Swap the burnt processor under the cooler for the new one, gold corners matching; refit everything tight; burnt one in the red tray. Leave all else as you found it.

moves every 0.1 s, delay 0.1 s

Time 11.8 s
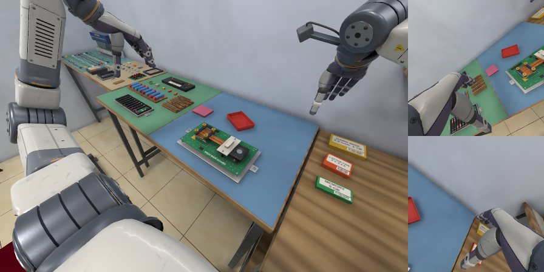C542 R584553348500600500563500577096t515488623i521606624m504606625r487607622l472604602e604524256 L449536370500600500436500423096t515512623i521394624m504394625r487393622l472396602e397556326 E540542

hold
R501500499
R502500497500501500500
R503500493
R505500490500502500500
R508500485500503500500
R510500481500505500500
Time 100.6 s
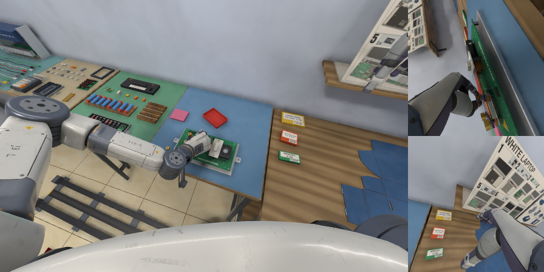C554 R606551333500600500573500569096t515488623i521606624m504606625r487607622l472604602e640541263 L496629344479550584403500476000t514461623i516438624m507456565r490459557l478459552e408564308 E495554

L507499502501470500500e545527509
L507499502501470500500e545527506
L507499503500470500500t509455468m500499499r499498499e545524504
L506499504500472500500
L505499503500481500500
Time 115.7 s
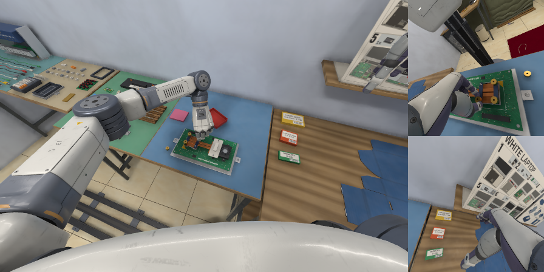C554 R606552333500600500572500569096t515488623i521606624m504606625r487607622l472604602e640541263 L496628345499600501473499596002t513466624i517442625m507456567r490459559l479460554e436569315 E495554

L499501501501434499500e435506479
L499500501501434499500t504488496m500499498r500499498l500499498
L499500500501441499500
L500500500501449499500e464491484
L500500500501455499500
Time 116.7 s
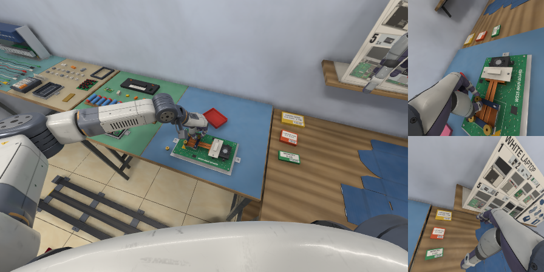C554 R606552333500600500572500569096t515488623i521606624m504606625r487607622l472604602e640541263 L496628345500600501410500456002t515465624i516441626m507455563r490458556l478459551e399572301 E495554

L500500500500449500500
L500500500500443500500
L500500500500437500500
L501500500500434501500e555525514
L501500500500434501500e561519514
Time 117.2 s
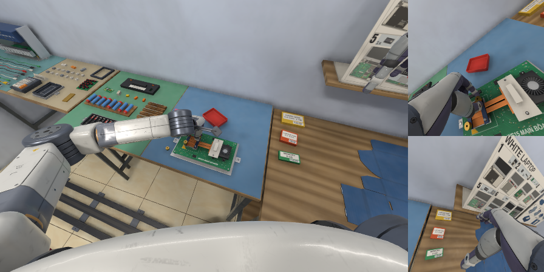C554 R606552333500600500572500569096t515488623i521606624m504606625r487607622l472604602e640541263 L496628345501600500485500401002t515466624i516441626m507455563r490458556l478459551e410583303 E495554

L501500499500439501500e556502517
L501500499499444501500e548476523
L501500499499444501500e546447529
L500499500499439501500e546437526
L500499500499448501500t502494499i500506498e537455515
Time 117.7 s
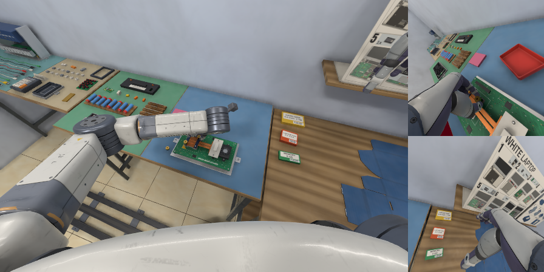C554 R606551333500600500573500569096t515488623i521606624m504606625r487607622l472604602e640541263 L497628345502600501576499436002t514466624i516441626m507455563r490458556l478459551e434578312 E495554

L500499500499470501500t501500500i500499500
Lt500502500i500498500
Lt500504500i500497500
Lt501504500i500496500
Li500497500
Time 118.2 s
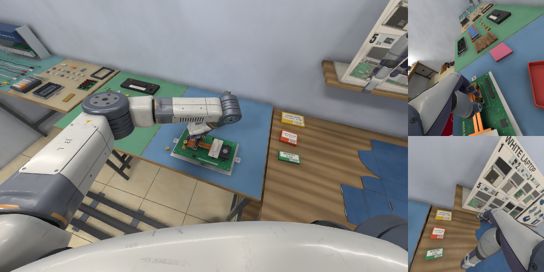C554 R606552333500600500572500569096t515488623i521606624m504606625r487607622l472604602e640541263 L496628345500600501597500477006t513468624i516439626m507455563r490458556l478459551e444567316 E495554

Li500498500m500499503r500502503l500501501
Li499499500m500500506r500502506l501502505
Lm500501505r500501505l501501504
Lm500503505r500500503l500501503
Lm499501505r500500502l500500502
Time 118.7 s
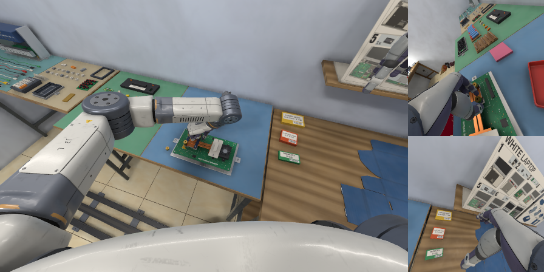C554 R606552333500600500572500569096t515488623i521606624m504606625r487607622l472604602e640541263 L496628345500600501597500477010t514471624i515435626m507455568r490460561l478460555e444567316 E495554

Lm499500505r500500502
Lm500500502r500500502l501500502
L500499500500504500500m500500502r500500502e500492502
L500499500500525500500r500500502l500500502e490475504
L500499500500548500500m500499501r500500502
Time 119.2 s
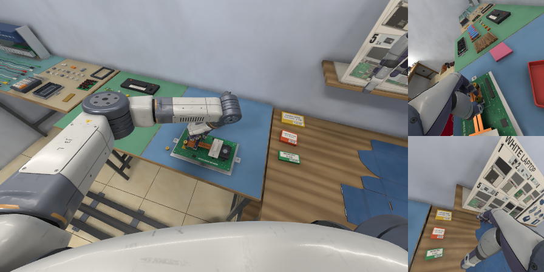C554 R606552333500600500573500569096t515488623i521606624m504606625r487607622l472604602e640541263 L496628345500600501597500475010t514471624i515435626m506457574r490460564l479461558e444566316 E495554

L499500499500562501500e463470500
L499500499500565501500l501500501
L500500500500565500500
L500500500500566500500
L500500500500566500500e448481484
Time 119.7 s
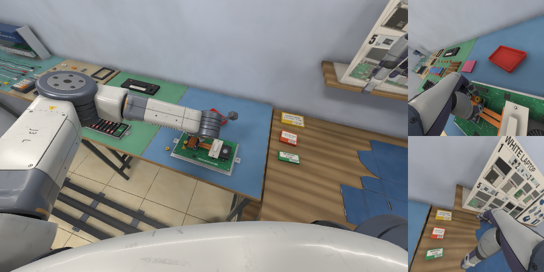C554 R606552333500600500572500569096t515488623i521606624m504606625r487607622l472604602e640541263 L496629345500600501536501407010t514471624i515435626m506456574r490460566l479461559e427554316 E495554

L500499500500564500500
L500499500500560500500e469476486
L500500500499556500500
L500500501500546499500e501464496
L500499502500532498500
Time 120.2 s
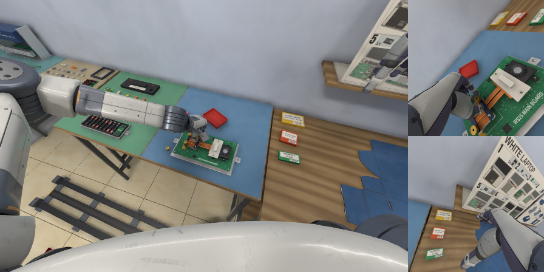C554 R606552333500600500572500569096t515488623i521606624m504606625r487607622l472604602e640541263 L496629344498600500436499423010t515471624i515435626m506456574r490460566l479461560e409543309 E495554

L500499502500521499500e516471501
L500499502500517500500e516479502
L500500502500516500500e506493501
L500500502500516500500
L500500501500517500500
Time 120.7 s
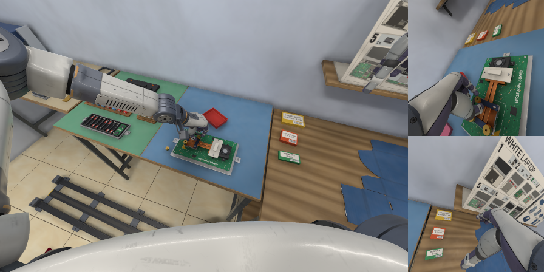C554 R606552333500600500572500569096t515488623i521606624m504606625r487607622l472604602e640541263 L496628345500600501410500456010t515471624i515435626m506456574r490460566l479461560e414530309 E495554

L500500500500518500500e478542497
L500501499500525500500e478559496
L499501500500534500500e486568495
L498500500500539500500e502561499
L499501500500547501500
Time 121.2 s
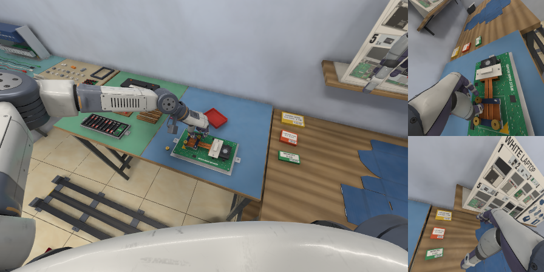C554 R606552333500600500572500569096t515488623i521606624m504606625r487607622l472604602e640541263 L497628345500600501400500493010t515471624i515435626m506456574r490460566l479461560e405553308 E495554

L500500500500556501500
L501500500500564501500
L502500500500566500500e563503520
L502500500500566501500
L500500500500566501500
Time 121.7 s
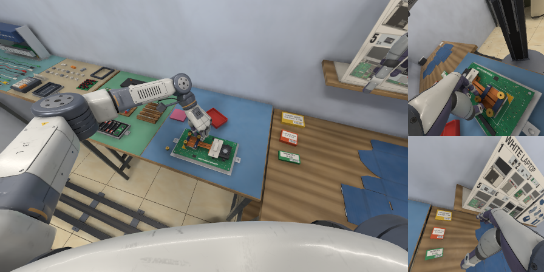C554 R606552333500600500573500569096t515488623i521606624m504606625r487607622l472604602e640541263 L496628345501600501436500577010t515471624i515435626m506456574r490460566l479461560e423566314 E495554

L500499500501567502500e559490507
L500499500501566502500
L500499501502567502500
L497499501501565502500t500499500i500504499e524494500
L493499503501550502500t500496500i501508499
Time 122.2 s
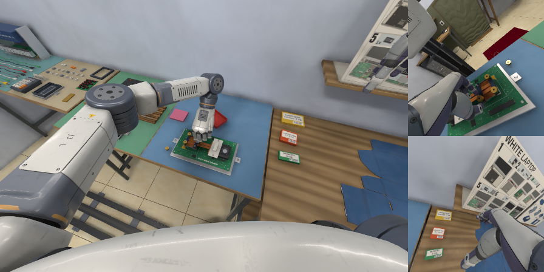C554 R605552333500600500573500569096t515488623i521606624m504606625r487607622l472604602e639541263 L497628344502600500541499591011t515471624i515434626m506456575r490460566l479461560e449562317 E495554

L490500506501527503500
Lt500496500i500505500
L500500501501501501500t501500500i500501500
Lt502495499i501503499m500500499l500500499
Lt501492497i501508497m500500497r500500497l500500497
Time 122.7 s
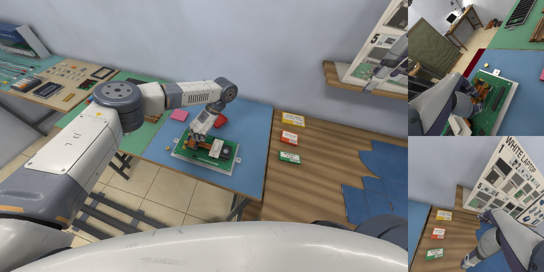C554 R606552333500600500572500569096t515488623i521606624m504606625r487607622l472604602e640541263 L496628345500600500577500564005t514469625i516441626m506456575r490460566l479461560e453561317 E495554

L500500500500485499500t500496498i501505498
L500500500500461499500t500496499m500500497r500500497l500500497
L500500500500442500500m500500497r500500497l500500498
L500500500500435500500i500504499m500500497l500499498
L500500500500434500500i500505499m500500497r500499498e459514497
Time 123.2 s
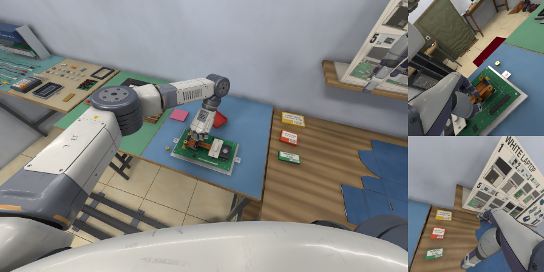C554 R606552333500600500572500569096t515488623i521606624m504606625r487607622l472604602e640541263 L496628345500600501542500591004t514468624i516441625m506456570r490460562l479460556e449565317 E495554

L500500500501434499500i500504499
L500500500501434499500i501505498m500500498l500500499e439509490
L500500500500434499500t501495499i501507498m500500498r499499498
L499500501500434499500t501494498m500500498l500499498e437505481
L499500501500434499500t501493498i501509497m500500497r500499498
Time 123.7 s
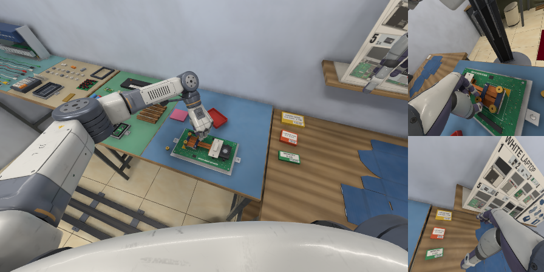C554 R606552333500600500572500569096t515488623i521606624m504606625r487607622l472604602e640541263 L496628345499600501437499578004t514467624i516441625m507456567r490459560l478460554e424570313 E495554

L499500501501440499500t501492498i502510497r500499498l500499498e450493480
L500500500501448499500t501492498i502512496m500499498r500499498e462484485
L499500500501455499500
L499500500501459499500e482479494
L499500500501462500500t501491497i501511496m500500499
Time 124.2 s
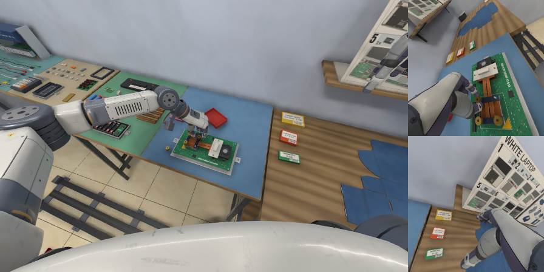C554 R606552333500600500572500569096t515488623i521606624m504606625r487607622l472604602e640541263 L496628345500600500400500492003t514467624i516441625m507455563r490457557l478458551e403567305 E495554

L499500500501463500500e494485499
L499500500500463500500
L499500500500460500500
L499500500500455500500
L499500500501450501500
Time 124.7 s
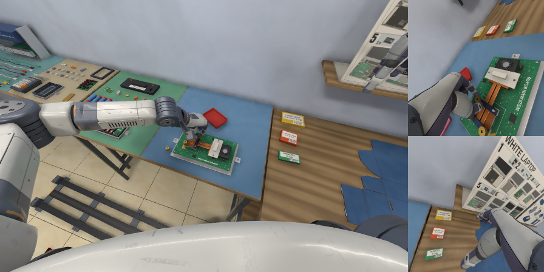C554 R606552333500600500573500569096t515488623i521606624m504606625r487607622l472604602e640541263 L496628345500600499425500434003t514466624i516441625m507455563r490457557l478458551e400563304 E495554

L500500500501443501500
L500500500501438501500e544522516
L500500500501434500500
L500500500500434501500e559521514
L500500499500434501500e560509514
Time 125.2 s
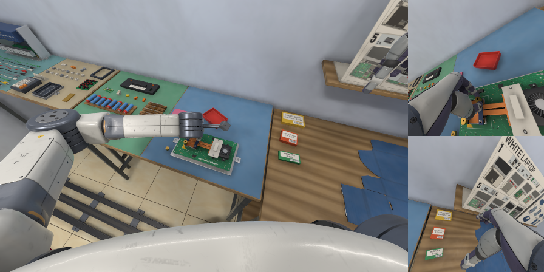C554 R606552333500600500573500569096t515488623i521606624m504606625r487607622l472604602e640541263 L496628345501600500512500401003t515467624i516442625m507455563r490457557l478458551e416575309 E495554

L500500499499434501500e557485517
L500500499500434501500e553465518
L500499499500441501500t500494499i501507498e545462514
L500499499500463501500t500499500i500502500
Lt500502500i500499500
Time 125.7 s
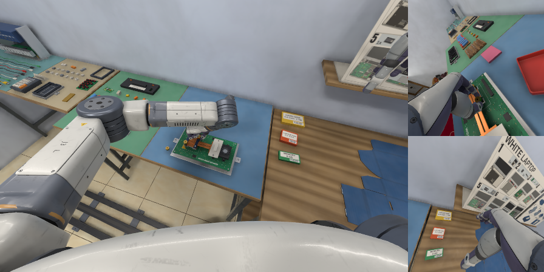C554 R606552333500600500573500569096t515488623i521606624m504606625r487607622l472604602e640541263 L496628345500600501594500465004t514467624i516441625m507455563r490457557l478458551e441568316 E495554

L500500499t501503500i500498500
Lt500502500
hold
hold
hold
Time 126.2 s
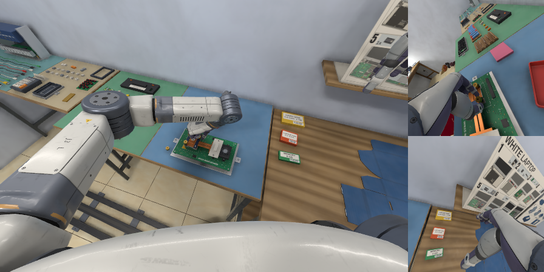C554 R606552333500600500572500569096t515488623i521606624m504606625r487607622l472604602e640541263 L496628345500600500597500477008t515470624i516439625m507455563r490457557l478458551e444567316 E495554

Lt500499500
Li500500499
hold
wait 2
L500500501500524500500e491475504
L500500501500549500500
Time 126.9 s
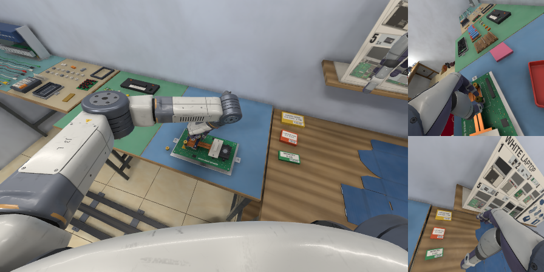C554 R606552333500600500573500569096t515488623i521606624m504606625r487607622l472604602e640541263 L496628345500600500597500475007t515469624i516438625m507455562r490457557l478458551e444567316 E495554

L499499500500564500500
L499499498500565500500t500501500i499498501m500500502r500501504l500500502
L499499500500566500500m500501507l501502505
L500500500500566500500l500501503e449479488
L501500500500566500500t500501500m500500503r500500502
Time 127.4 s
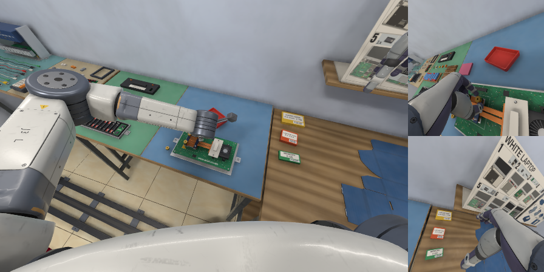C554 R606551333500600500572500569096t515488623i521606624m504606625r487607622l472604602e640541263 L496628345500600500525500403009t514470624i515436626m507456567r490458560l478460555e426553316 E495554

L500499500500565500500m500501504r500500502l501502503e455477483
L500499500500559500500i500499500l501502503
L500500500500555499500m499501504r500500502l501501503e483470490
L500500501500546499500r500500502
L500499502500532499500m500499502r500500502
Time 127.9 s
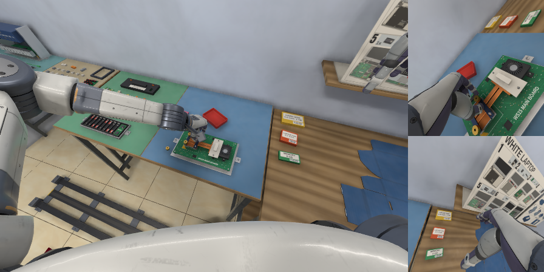C554 R606552333500600500572500569096t515488623i521606624m504606625r487607622l472604602e640541263 L496628344499600500430499428009t514471624i515435626m506457573r490458563l479461558e409542309 E495554

L501498502500522499500i500501500l500500501
L500499502500517500500m500499501r500501501e516478502
L500499503500517500500e507491501
L500500501500517500500r500501501
L500501500500517500500
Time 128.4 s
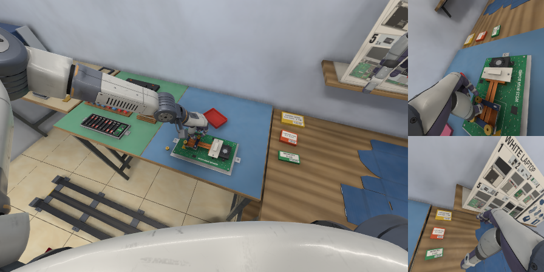C554 R605552333500600500572500569096t515488623i521606624m504606625r487607622l472604602e640541263 L496628345499600501409500459009t514471624i515435626m506456574r490459565l479461559e414530309 E495554

L499501500500518500500e476543496
L500501500500525500500e479558496
L500500500500533500500e486567495
L499500500500539500500e501561498
L499501500500547501500
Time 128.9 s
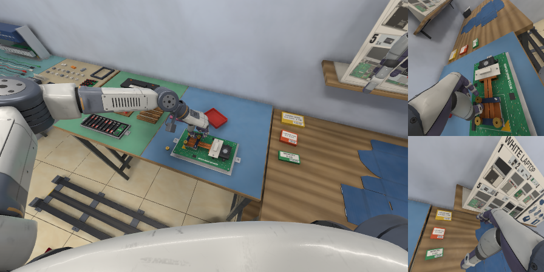C554 R606552333500600500572500569096t515488623i521606624m504606625r487607622l472604602e640541263 L497628345500600501400500500009t514471624i515435626m506456574r490460566l479461559e405552308 E495554

L500501500500557501500
L501500500500563500500
L501500500500566500500e561503519
L501499500500566501500
L501499500501566502500e565490513
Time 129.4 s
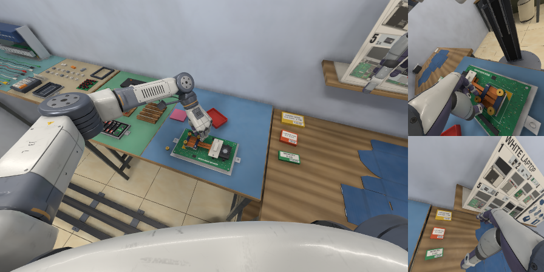C554 R606552333500600500573500569096t515488623i521606624m504606625r487607622l472604602e640541263 L496628345501600500445500583009t514471624i515435626m506456574r490460566l479461559e423566313 E495554

L501499500501566502500
L500499501501567502500
L499499501501566502500
L499499501501566502500i500502500
L500499501501551502500t501496501i501506500e513495499
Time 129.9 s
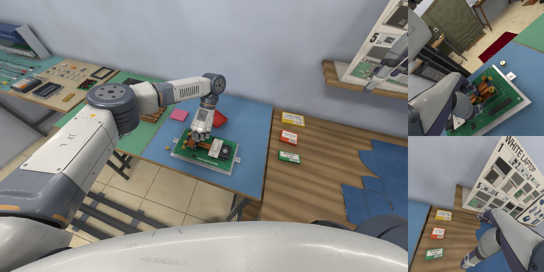C554 R606551333500600500573500569096t515488623i521606624m504606625r487607622l472604602e640541263 L496628344501600500540500591010t514471624i515435626m506456574r490460566l479461559e449562317 E495554

L500499501501527501500
L500500501501508501500t500495500i500506500
Lt500498499i500503499
Lt501494498i501507498m500500499r500500499l500500499
Lt501489497i502511496m500500497r500500497l501500498
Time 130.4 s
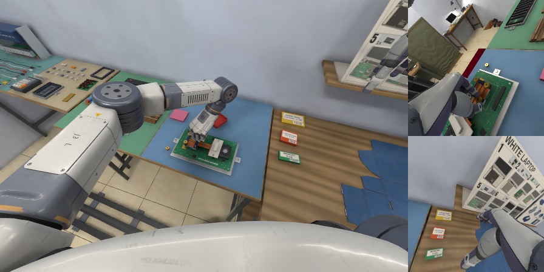C554 R606552333500600500572500569096t515488623i521606624m504606625r487607622l472604602e640541263 L496628345500600500577500564005t515468625i515440626m506456574r490460566l479461559e452561317 E495554

Lt501488496i502513495l501499497
Lm500500497r500500497
L500500501500484500500i502512496m500500497r500500497l501500497
L500500501500460499500t502489497m500500497r500500497l500500498
L499500501500442499500m500500497r500500497l500500498e482513499
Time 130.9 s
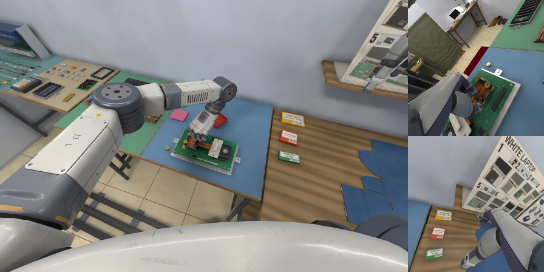C554 R606552333500600500573500569096t515488623i521606624m504606625r487607622l472604602e640541263 L496628345500600501568500573003t514467624i516441625m506456570r490460561l479461555e452562317 E495554

L499500501500435499500m500500497r500499497l500500498
L499500500500434499500
L499500500500433499500m500500497r500499498l500499498e447512495
L499500500500434499500
L499500501500433499500m500500497r499499498
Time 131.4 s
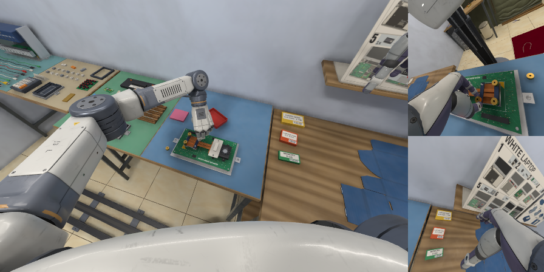C554 R606552333500600500572500569096t515488623i521606624m504606625r487607622l472604602e640541263 L496628345499600501467499594002t513466624i516441625m506456565r490459557l479460552e437569316 E495554

L499500501500434499500e436507480
L499500501500433499500t504490497m500499498r500499499l500499499
L499500500501439499500e448490480
L499500500501448498500
L499500500501455499500e472481489
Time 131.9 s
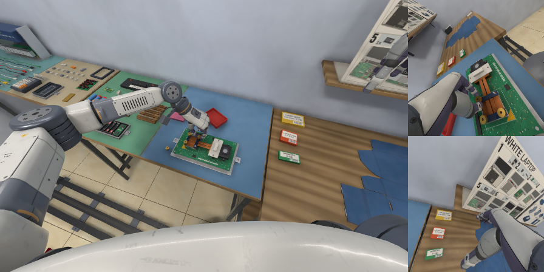C554 R606551333500600500572500569096t515488623i521606624m504606625r487607622l472604602e640541263 L496628345499600500401499515003t514466624i516441626m507455563r490458556l478459551e409570307 E495554

L499500500500458499500
L499500499501461499500e488478497
L499500499501463500500
L499500498500464500500
L500501499500459500500
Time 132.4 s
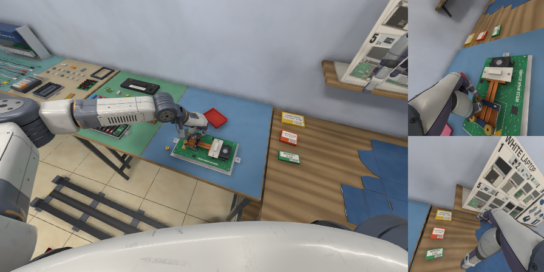C554 R606552333500600500572500569096t515488623i521606624m504606625r487607622l472604602e640541263 L496628345499600500413500450003t515466624i516441626m507455562r490457556l478459551e400562304 E495554

L500500499500455500500
L500500499501450500500
L500500499501443500500e531523511
L501500499501437500500
L501500500500434500500e554522517
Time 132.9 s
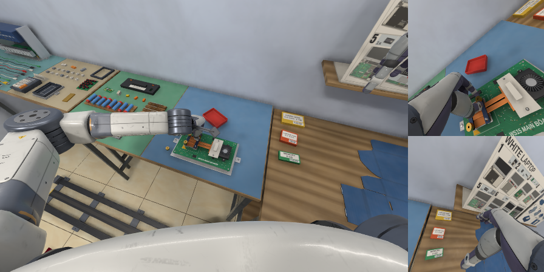C554 R606552333500600500572500569096t515488623i521606624m504606625r487607622l472604602e640541263 L496628345500600500479500402003t515466624i516441626m507455562r490457556l478459551e406571305 E495554

L501500500500434500500
L501500499499434501500e560507515
L501500499499434501500e558488516
L501500499499434501500e554465518
L501499499500441501500t503492498i501507498e545463514
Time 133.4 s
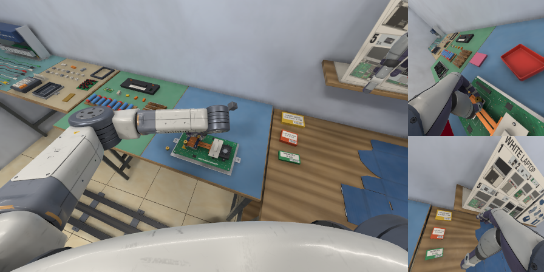C554 R606552333500600500573500569096t515488623i521606624m504606625r487607622l472604602e640541263 L496628345501600501578499438003t514467624i516442625m507455562r490457556l478459551e432576313 E495554

L501499500500463501500t501498500i500502500
L501499500499485501500t500502500i500499500
L500500499t500504500i500497499
Lt501505500i500497499
Lt500502500
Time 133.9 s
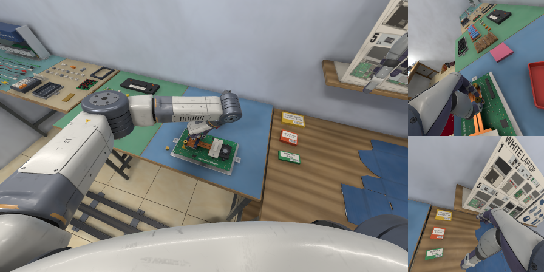C554 R606551333500600500573500569096t515488623i521606624m504606625r487607622l472604602e640541263 L496627345500600501597500477007t514470624i516439625m507455562r490457556l478459551e444567316 E495554

Lt500501500i499497500m500501503r500501502l500501501
Lt501500500m500501504r500501504l500501503
Lm500501508r500503505l501503504
Lm500500505r500501506l501501505
Lm500500504
